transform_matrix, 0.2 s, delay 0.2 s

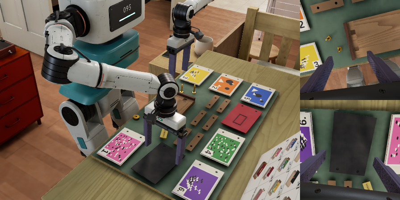R 477 -265 59, 0 0 -100, -99 13 0, 119. L 332 98 135, 0 -1 -100, -9 -100 1, 84. Base. Camera 863 -970 844, -43 69 -58, 84 54 1
right matrix: -0.129 -0.992 -0.002 0.477 -0.992 0.129 0.003 -0.265 -0.003 0.002 -1.000 0.059; gripper: 0.119
left matrix: 0.996 -0.092 -0.003 0.332 -0.092 -0.996 -0.007 0.098 -0.002 0.007 -1.000 0.135; gripper: 0.084
base: 0.000 0.000 0.000

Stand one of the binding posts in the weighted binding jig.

right matrix: -0.128 -0.992 0.000 0.477 -0.992 0.128 0.004 -0.265 -0.004 0.001 -1.000 0.059
left matrix: 0.993 -0.120 -0.004 0.340 -0.120 -0.993 -0.003 0.136 -0.004 0.003 -1.000 0.083; gripper: 0.024
base: 0.000 0.000 -0.001
